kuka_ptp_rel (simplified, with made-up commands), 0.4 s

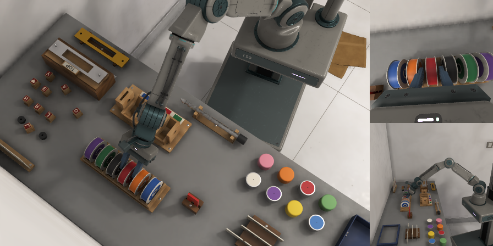R joints 41 51 31 80 -45 21 -157, 750 -256 87, 58 -13 -80, -22 -97 0, 38. Torso joints 467. Camera 1047 51 1437, -35 -14 -93, -40 92 1

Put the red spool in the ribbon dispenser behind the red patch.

PTP_REL {A1 0.03, A2 0.15, A3 0.12, A4 -0.21, A5 0.04, A6 0.19, A7 -0.18}
GRIP(0.4)
